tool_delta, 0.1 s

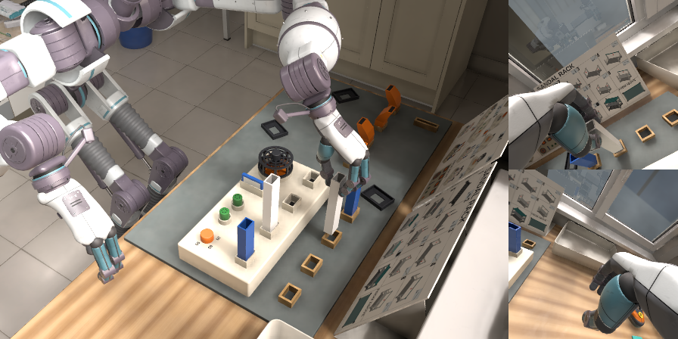R -279 842 665, -1 100 0, 67 0 -75, 45, tips 22 26 153, 30 90 155, 6 91 155. L 197 870 900, 0 100 -1, -84 0 55, 17, tips 21 -39 153, 34 -76 155, 10 -76 154. Base. Camera 1077, 1 68 73, 100 -1 0

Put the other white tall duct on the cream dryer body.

R500499499500500500501t500500500i500500500 L501523462500500500485t502480494i498510496m499509496 B500500500
